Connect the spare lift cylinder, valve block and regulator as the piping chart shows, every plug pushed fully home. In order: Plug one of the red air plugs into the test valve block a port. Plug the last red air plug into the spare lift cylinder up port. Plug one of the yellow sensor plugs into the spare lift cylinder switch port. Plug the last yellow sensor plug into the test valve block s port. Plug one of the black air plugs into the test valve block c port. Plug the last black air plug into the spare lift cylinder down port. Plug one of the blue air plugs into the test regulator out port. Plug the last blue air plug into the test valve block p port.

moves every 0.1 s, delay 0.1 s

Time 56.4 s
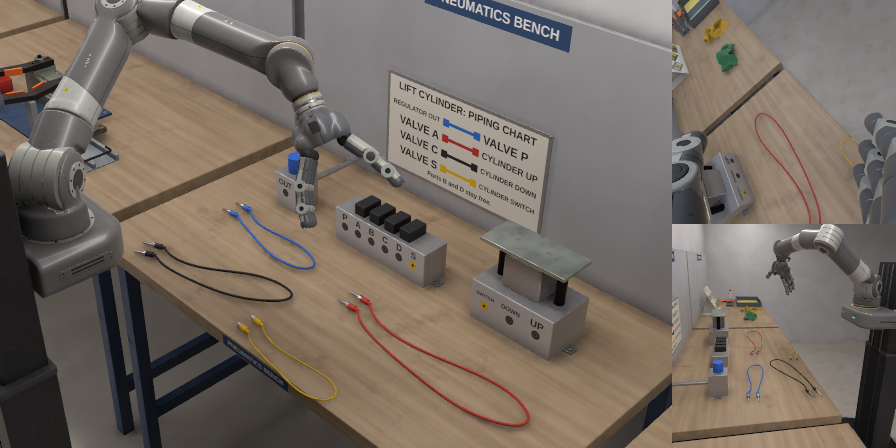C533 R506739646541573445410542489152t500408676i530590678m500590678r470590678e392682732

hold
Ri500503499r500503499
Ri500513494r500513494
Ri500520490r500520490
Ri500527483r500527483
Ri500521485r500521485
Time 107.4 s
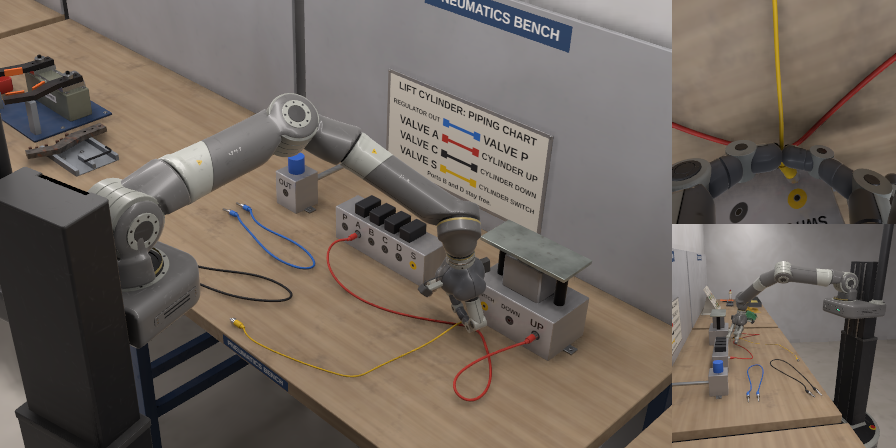C533 R570838679513599511461495592000t500486658i530616664m500507660r470616664e476721683

Ri500497502r500497502
Ri500496503
R501498502501502498500r500497502
R502497502501504497500i500498502
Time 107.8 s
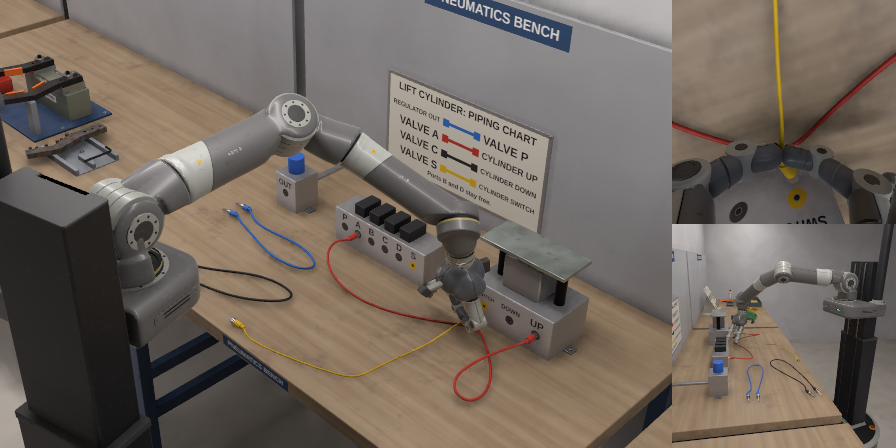C533 R570837679514598512462495592000t500486658i530613666m500507660r470613666e475720683

R501496503501505497500i500498501r500498501
R501497502501506497500
R501497502502505497500
R502497503502504497500
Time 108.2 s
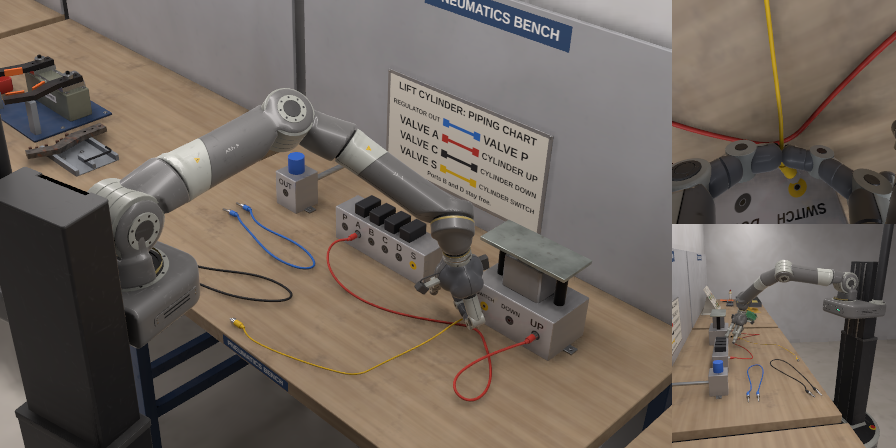C533 R571836680519597512469494595000t500486658i530611667m500507660r470611667e474719685

R503498504501503498500i500501500
R503499504500501499500
R502500502500497499500
R502499502500495499500i500499501r500499501
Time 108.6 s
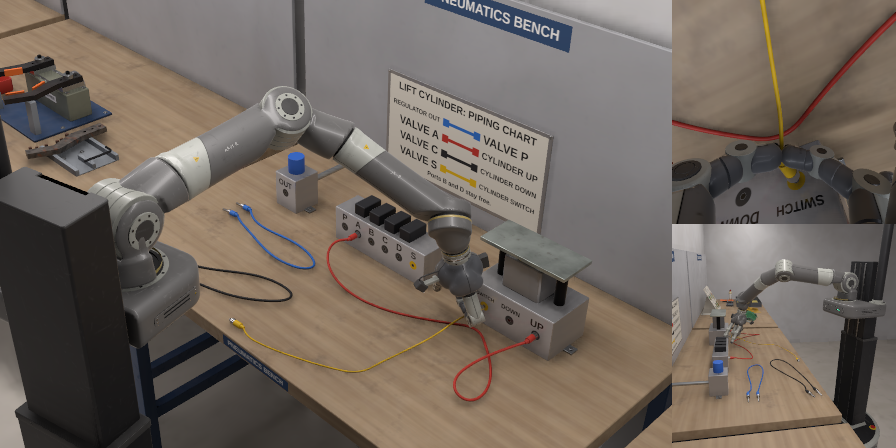C533 R572835681522597513470494595000t500486658i530612667m500507660r470611667e473718686

R503499503500496500500t500504498i500499500m500493496
R504499505t500505497m500492495r500498501
R505500506
R505500507t500506497i500499501m500491495
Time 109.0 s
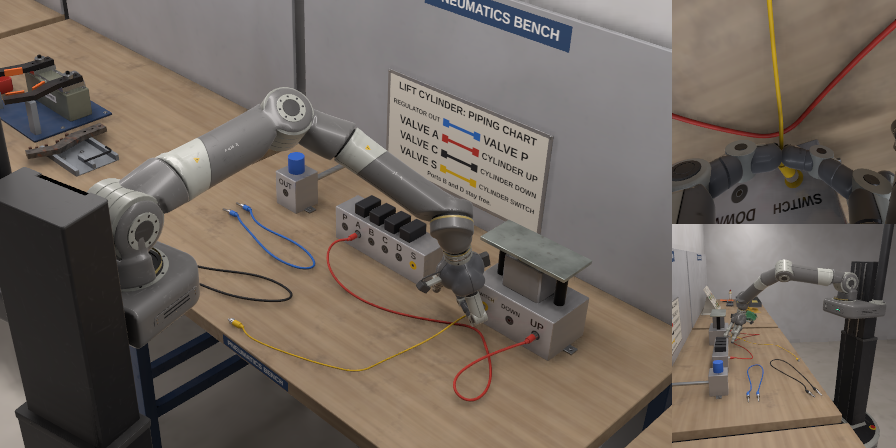C533 R573835681521597513467494594000t500486658i530611668m500507660r470609668e473718685

R506499508m500490494
R507499510t500507497
R507499511
R507499510i500499500
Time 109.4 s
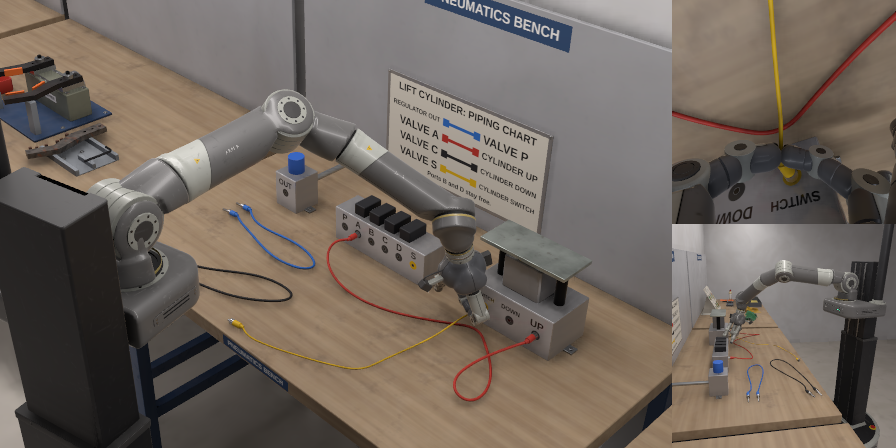C533 R574836683521597513467494594000t500486658i530610669m500506660r470609668e474720685

R508497512t500505498m500493496r500501500
R501501501500500500500t500504498i500503498m500495497r500503499
Ri500505497r500504498
Ri500505497r500504497
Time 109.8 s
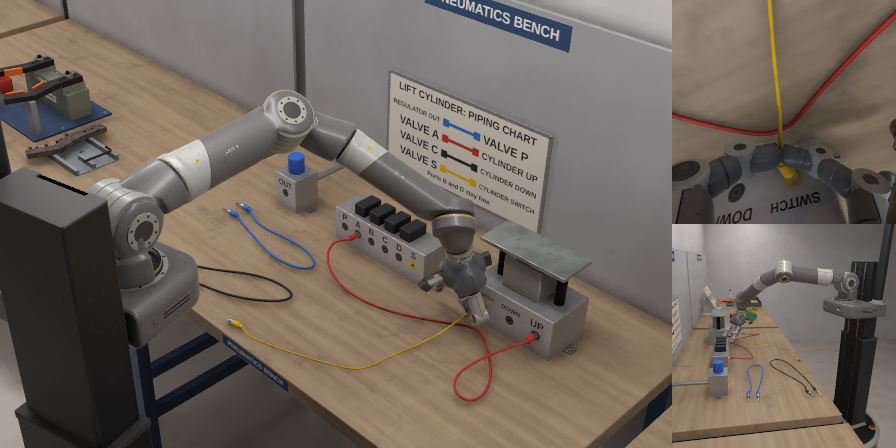C533 R574836683521597513468494594000t500485658i530612667m500506660r470612667e474720685

Ri500503498
Ri500502498r500503498
R502500501
Ri500502499
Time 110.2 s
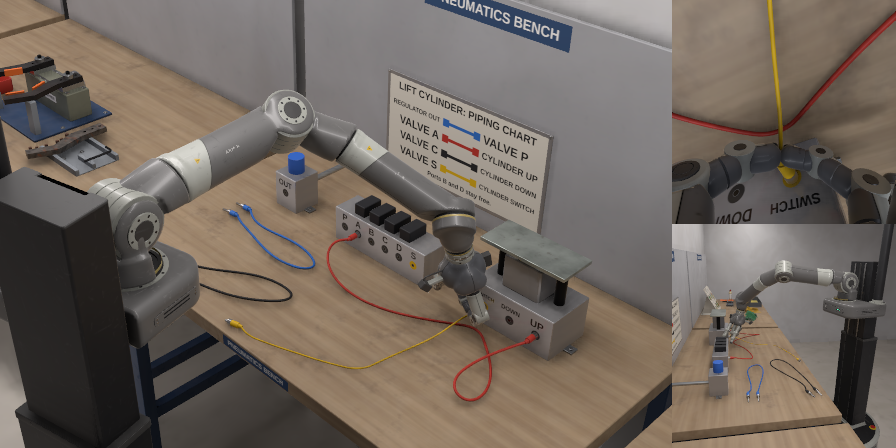C533 R574836683521597513467494594000t500485658i530614665m500506660r470616664e474720685

hold
R501501502m500496497
R501501503t500500499i500501498m500501498r500502498
R502500503t500495500i500505495m500509499r500506495
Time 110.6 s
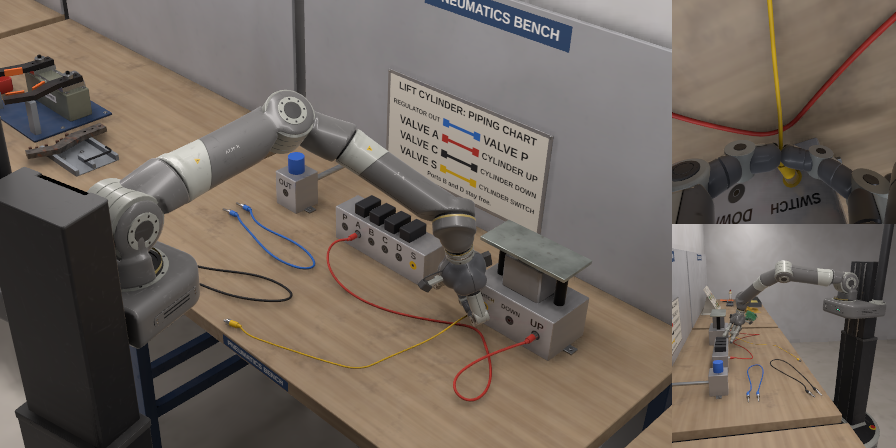C533 R574836682521597513467494594000t500485657i530616664m500507660r470616664e474720685

Rt500491500i500508493m500514500r500508493
Rt500491501m500513501
R500501500t500493501i500504497
Rt500497500
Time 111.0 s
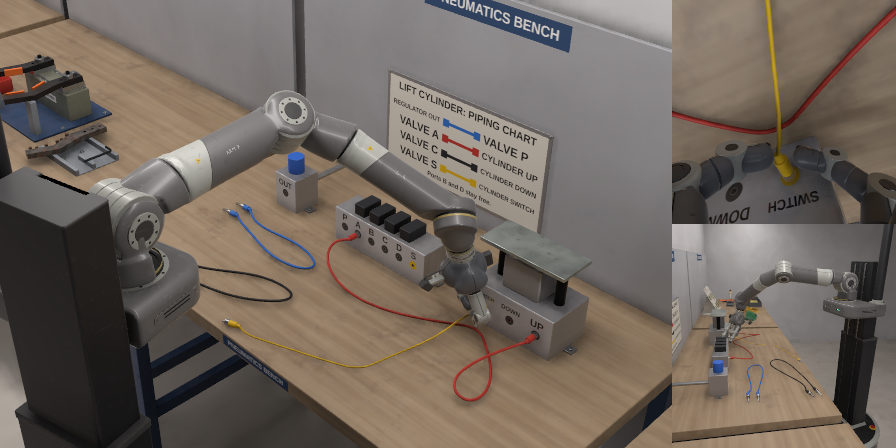C533 R574836683521597513467494594019t500477658i530624657m500520660r470624658e474720685

Rt500499500
hold
Rt500501500
hold
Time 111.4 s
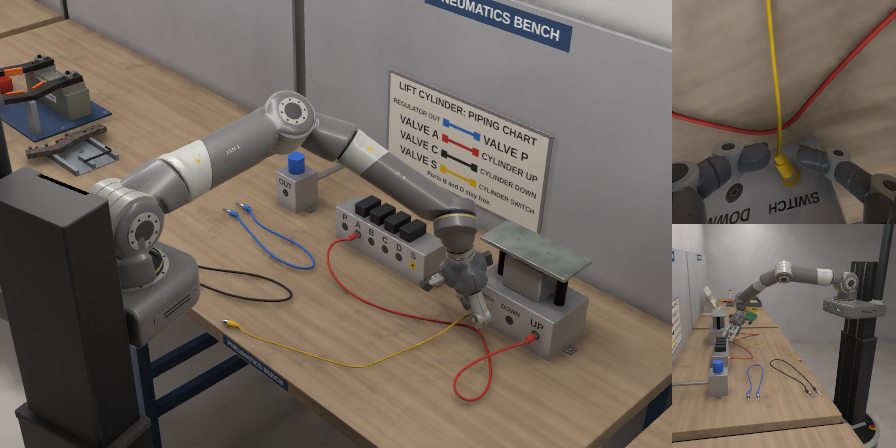C533 R574836683521597513467494594023t500475658i530625657m500522660r470624657e474720685

hold
hold
hold
hold
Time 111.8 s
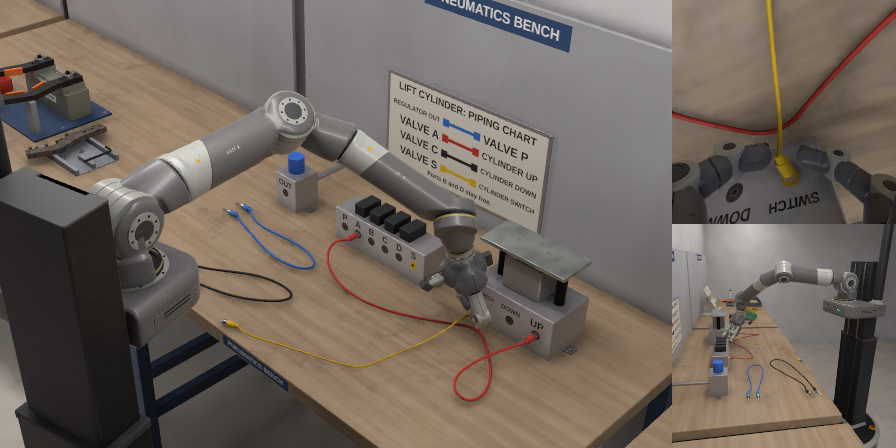C533 R574836683521597513467494594022t500476658i530625657m500522660r470624657e474720685

hold
hold
hold
hold
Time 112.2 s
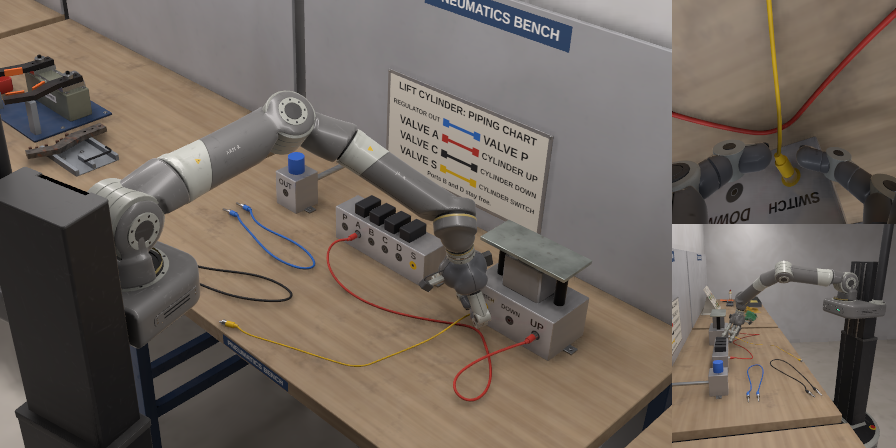C533 R574836683521597513467494594022t500476658i530625657m500522660r470624657e474720685

hold
hold
hold
hold
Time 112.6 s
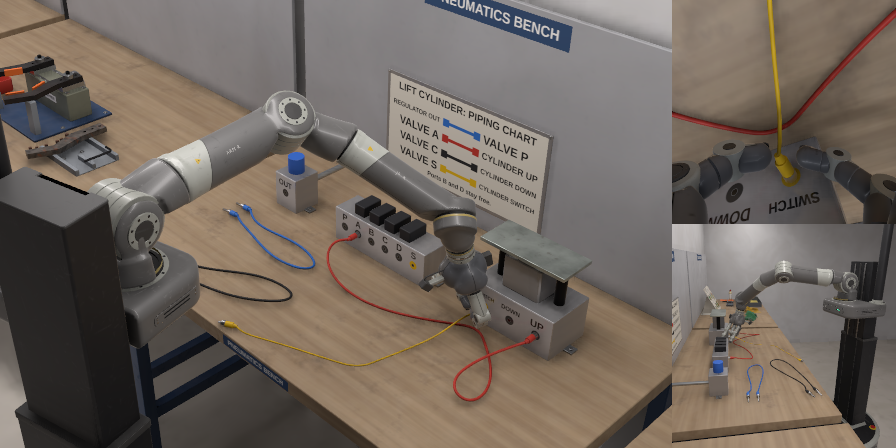C533 R574836683521597513467494594022t500476658i530625657m500522660r470624657e474720685

hold
hold
hold
hold
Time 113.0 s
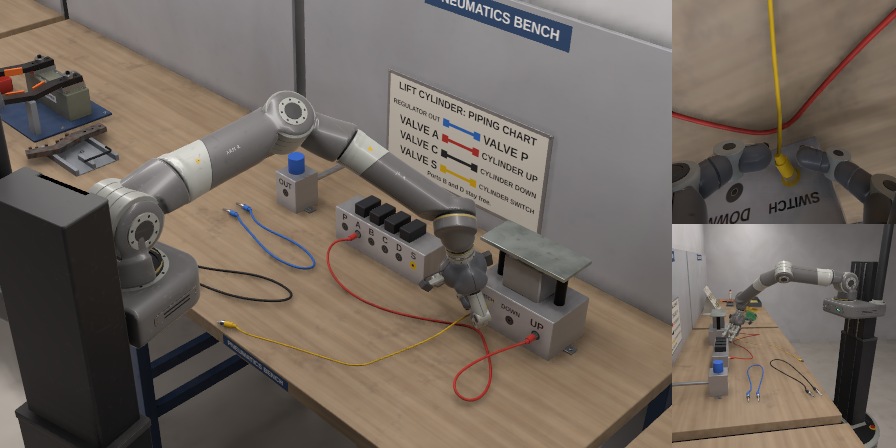C533 R574836683521597513467494594022t500476658i530625657m500522660r470624657e474720685

hold
hold
hold
hold
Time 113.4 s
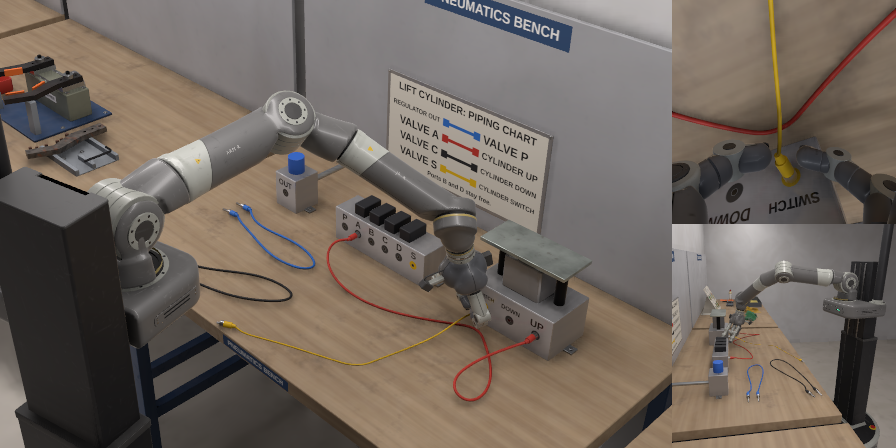C533 R574836683521597513467494594022t500476658i530625657m500522660r470624657e474720685

hold
hold
hold
hold
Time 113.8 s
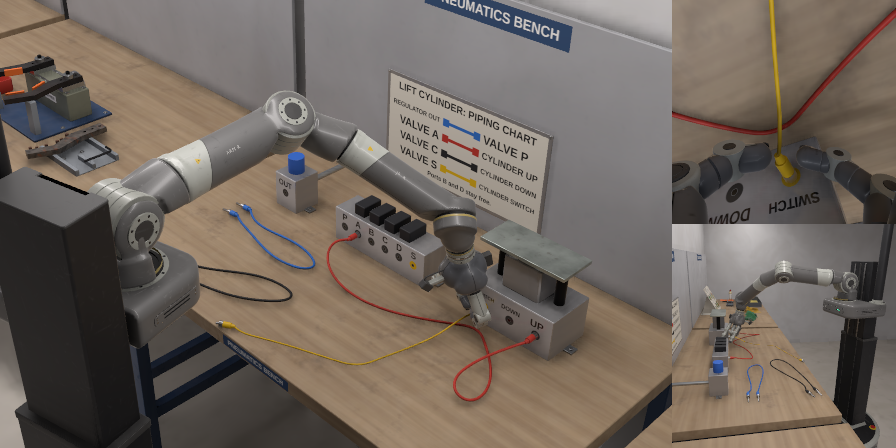C533 R574836683521597513467494594022t500476658i530625657m500522660r470624657e474720685

hold
hold
hold
hold
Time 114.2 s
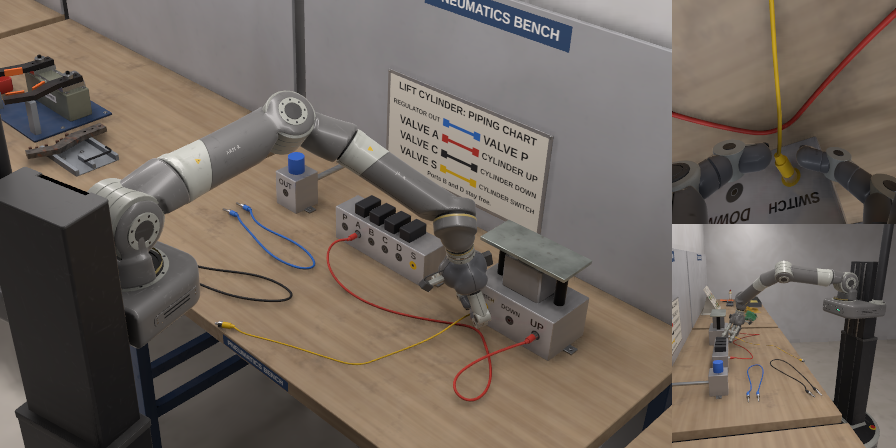C533 R574836683521597513467494594022t500476658i530625657m500522660r470624657e474720685

hold
hold
hold
hold
